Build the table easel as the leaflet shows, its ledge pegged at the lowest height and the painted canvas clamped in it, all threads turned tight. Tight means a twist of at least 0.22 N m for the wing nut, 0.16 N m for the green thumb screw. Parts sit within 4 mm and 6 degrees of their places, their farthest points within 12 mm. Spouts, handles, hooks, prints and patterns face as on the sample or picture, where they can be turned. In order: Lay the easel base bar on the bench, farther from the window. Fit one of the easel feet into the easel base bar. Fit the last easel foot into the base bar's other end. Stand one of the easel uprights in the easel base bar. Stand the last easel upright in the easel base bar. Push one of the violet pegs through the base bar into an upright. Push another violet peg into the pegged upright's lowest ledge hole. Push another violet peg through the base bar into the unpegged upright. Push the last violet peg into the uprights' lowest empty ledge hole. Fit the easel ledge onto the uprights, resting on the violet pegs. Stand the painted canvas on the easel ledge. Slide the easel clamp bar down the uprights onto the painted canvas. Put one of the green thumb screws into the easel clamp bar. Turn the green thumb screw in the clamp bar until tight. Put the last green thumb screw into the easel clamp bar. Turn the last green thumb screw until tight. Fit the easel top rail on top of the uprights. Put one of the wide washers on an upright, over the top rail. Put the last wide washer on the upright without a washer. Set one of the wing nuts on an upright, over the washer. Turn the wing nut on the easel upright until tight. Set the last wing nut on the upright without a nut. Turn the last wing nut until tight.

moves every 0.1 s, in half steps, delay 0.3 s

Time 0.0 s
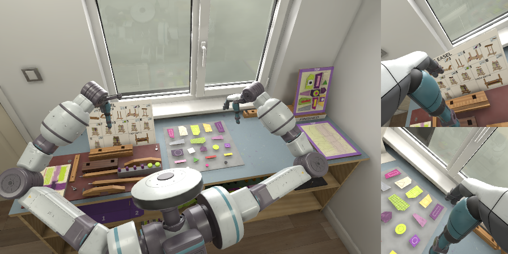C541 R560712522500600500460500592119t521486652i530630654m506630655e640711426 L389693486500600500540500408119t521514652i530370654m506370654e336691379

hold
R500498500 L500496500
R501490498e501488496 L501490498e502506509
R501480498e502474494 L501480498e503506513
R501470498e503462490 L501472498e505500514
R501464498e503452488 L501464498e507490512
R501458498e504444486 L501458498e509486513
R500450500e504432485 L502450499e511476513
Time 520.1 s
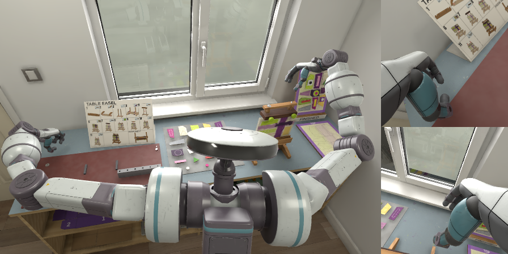C541 R645670541466594495487500599076t521510653i530606655m506606654e674679423 L299754484501600502477502403017t524468633i526416635m509446593e355686370

L466560464
L487550486
L498528499
hold
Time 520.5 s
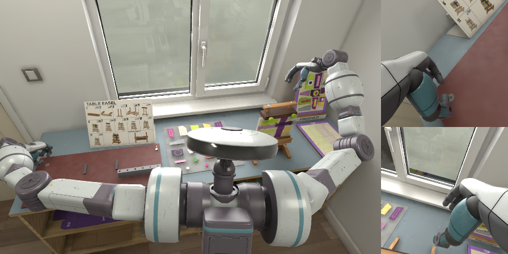C541 R645669541466594495487500599076t521510653i530606655m506606654e674679423 L284768470500600502477502403017t524468633i526416635m509446593e356691372

L500498500
hold
hold
L499504504500502500500
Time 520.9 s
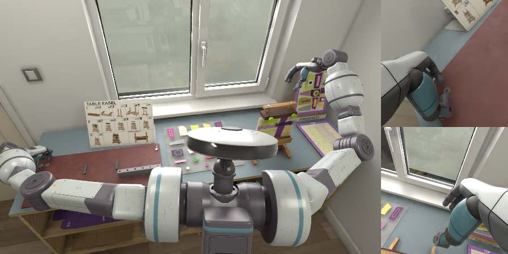C541 R645670541466594495487500599076t521510653i530606655m506606654e674679423 L283773469500600501477501403017t524468633i526416635m509446593e357695374

L500508506498504499500
L500514506498504499500
L501520504
L500520500
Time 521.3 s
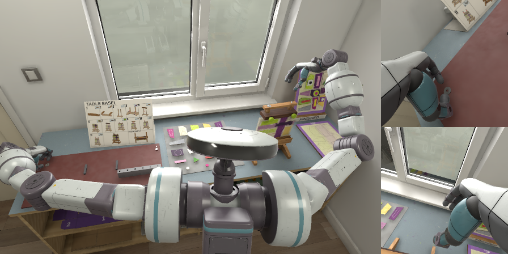C541 R645670541466594495487500599076t521510653i530606655m506606654e674679423 L283773469500600501476501403017t524468633i526416635m509446593e357696374

L501518498
L500510500
hold
hold
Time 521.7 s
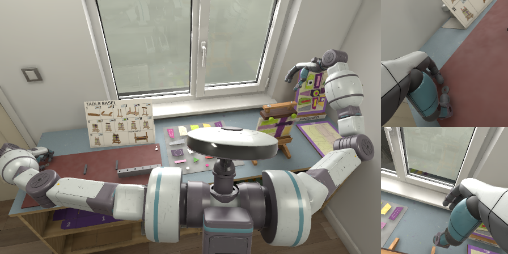C541 R645670541466594495487500599076t521510653i530606655m506606654e674679423 L283777470500600500475500403017t524468633i526416635m509446593e358699379

hold
Lt500497500i500503500
Lt500495500i500504500
hold
Lt500497500i500504501
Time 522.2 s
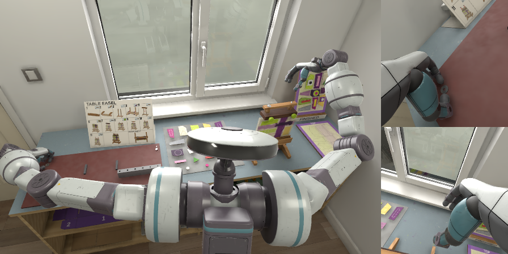C541 R645670541466594495487500599076t521510653i530606655m506606654e674679423 L283777470500600500475500403016t524468633i526417635m509446593e359700379

Lt500498500i500504501
Li500504501
Lt500498500i501505500
Lt500497500i501505500
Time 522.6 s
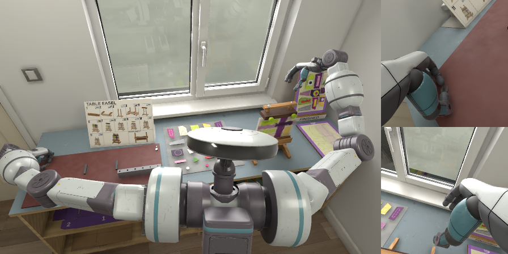C541 R645670541466594495487500599076t521510653i530606655m506606654e674679423 L283777470500600500475500403009t524463633i526422635m509446593e359700379

Lt500497500i501505500
Lt500499500i500502500
Lt500499499i500502499m500500499
L500504500m500500496
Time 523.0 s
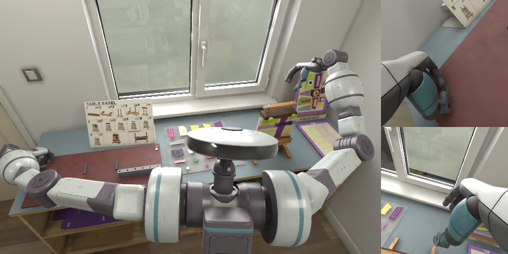C541 R645670541466594495487500599076t521510653i530606655m506606654e674679423 L283777470500600500475500403005t524461634i527427635m509446593e359700379

Lt500497499i500503499
Lm500500496
Lm500500497
hold
